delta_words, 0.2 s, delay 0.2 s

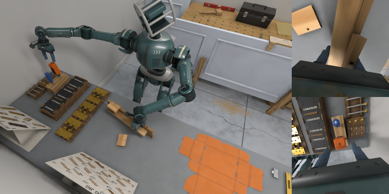R -727 802 963, -8 98 -18, -92 0 38, 66. L -29 1004 486, 0 100 0, 60 0 80, 58. Base. Camera 1067, 2 80 60, 100 -2 0

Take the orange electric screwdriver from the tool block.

R left 1 down 42 near 8 ccw 1 L right 0 tipaway 0 close 40
